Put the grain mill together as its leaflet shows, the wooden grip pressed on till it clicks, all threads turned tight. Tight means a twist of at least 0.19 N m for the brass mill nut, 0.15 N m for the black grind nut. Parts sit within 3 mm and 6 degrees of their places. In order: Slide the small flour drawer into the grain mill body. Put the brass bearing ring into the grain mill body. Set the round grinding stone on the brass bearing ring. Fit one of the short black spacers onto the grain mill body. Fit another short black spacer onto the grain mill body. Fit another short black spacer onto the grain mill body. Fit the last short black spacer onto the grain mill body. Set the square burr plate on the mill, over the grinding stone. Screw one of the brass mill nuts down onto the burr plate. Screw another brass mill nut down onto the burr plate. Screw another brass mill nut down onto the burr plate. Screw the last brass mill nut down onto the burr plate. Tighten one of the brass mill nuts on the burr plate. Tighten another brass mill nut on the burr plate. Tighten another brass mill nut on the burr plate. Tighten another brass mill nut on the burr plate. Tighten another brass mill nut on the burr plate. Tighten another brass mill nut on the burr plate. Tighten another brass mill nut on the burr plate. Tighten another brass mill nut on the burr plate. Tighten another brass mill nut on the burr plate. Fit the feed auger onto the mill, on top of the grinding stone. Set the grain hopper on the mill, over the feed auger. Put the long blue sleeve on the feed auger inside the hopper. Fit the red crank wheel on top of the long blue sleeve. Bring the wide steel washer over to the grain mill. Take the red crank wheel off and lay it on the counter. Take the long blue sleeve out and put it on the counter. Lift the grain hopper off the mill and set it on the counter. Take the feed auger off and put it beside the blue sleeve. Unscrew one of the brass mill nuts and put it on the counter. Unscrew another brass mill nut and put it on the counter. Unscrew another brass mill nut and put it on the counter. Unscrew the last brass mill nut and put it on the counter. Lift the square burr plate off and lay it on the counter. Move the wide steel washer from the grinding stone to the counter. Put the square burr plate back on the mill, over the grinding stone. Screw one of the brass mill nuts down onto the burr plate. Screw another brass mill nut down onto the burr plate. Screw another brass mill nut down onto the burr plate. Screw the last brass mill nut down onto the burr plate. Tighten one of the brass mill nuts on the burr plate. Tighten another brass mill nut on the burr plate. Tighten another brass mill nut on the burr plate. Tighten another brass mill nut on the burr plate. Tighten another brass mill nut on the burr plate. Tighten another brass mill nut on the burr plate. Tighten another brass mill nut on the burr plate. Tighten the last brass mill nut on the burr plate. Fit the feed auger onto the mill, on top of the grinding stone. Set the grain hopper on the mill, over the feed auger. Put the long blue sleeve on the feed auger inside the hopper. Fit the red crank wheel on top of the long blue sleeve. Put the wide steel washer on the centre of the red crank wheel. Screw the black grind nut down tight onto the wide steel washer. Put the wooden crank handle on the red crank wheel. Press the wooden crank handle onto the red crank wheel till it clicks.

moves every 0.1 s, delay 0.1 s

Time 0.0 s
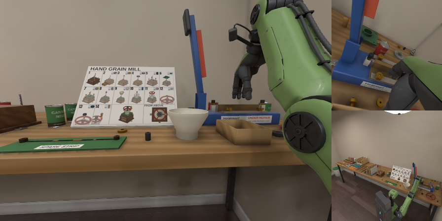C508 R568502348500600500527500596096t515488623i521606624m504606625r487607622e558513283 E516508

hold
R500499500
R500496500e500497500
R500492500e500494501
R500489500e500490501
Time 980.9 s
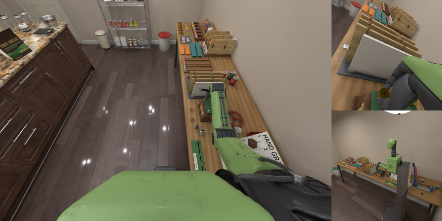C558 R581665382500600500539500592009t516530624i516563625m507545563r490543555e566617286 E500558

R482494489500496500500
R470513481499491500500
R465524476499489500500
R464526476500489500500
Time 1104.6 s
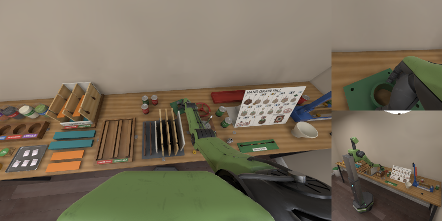C558 R534696384464591518545500590033t515513624i515579625m506544570r490541561e544620287 E500558

Rm500500497r500500497
R500498500
R501487500m500500497r500501497
R503473500500501500500
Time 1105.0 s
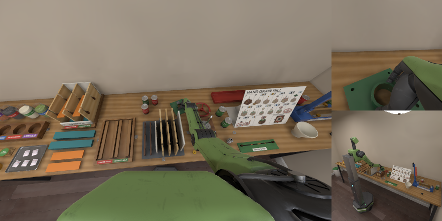C558 R534696383464591518545500590033t515513624i515580625m506544567r490541559e544620287 E500558

R509459499501502500500m500500497
R515452496500504500500m500501498r500501499
R518450492500505500500
R518451489500505501500
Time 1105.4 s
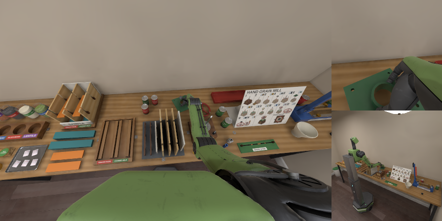C558 R539676382464591520549500587033t514514624i515580625m506544563r490542556e547626277 E500558

R516454484500505500500
R513453480500504500500
R511454476500504500500
R509455473500504500500
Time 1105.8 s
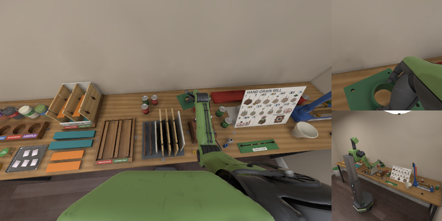C558 R545660375465591521554501584034t514514624i515580625m506545563r490542556e550628271 E500558

R507457470500503500500
R506459468500503500500
R504462465500503500500
R502463463500503500500t503522496m500501499r500501500
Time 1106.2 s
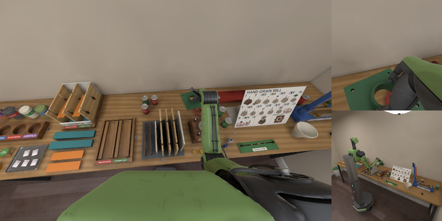C558 R549643362467591523558501581034t514514624i515580625m506545563r490542556e554631265 E500558

R501465461501503500500
R501467461
R500472463500502500500
R499478468
